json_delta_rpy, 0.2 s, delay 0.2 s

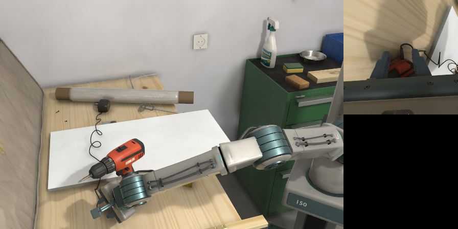R 552 -582 40, -15 -64 -76, -17 -74 65, 40. Camera 1103 -43 830, -74 -42 -52, -49 87 0

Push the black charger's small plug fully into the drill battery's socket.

{"arm": {"position": {"x": 13.3, "y": 36.7, "z": 22.2}, "rotation": {"roll": 1.2, "pitch": -1.3, "yaw": 0.9}, "grip": 0.69}}
